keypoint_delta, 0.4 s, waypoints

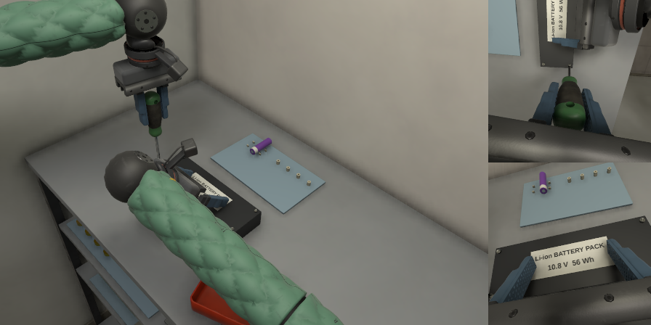R -60 642 633, 53 65 54, 72 0 -70, 100. L -160 502 693, 0 100 0, -81 0 -58, 32. Base. Camera 698, 2 67 74, 100 -4 0

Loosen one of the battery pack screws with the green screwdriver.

R501505500499499500500500501 L499506499524499523478500476 B500500500
